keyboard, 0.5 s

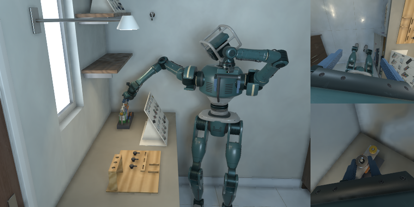R -262 723 2093, -45 77 45, 72 0 70, 32. L 392 422 1395, 0 100 0, -94 0 33, 110. Base. Camera 1683, 0 34 94, 100 1 0

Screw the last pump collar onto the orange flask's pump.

R> a2 f5 w2 k6 l6 x32
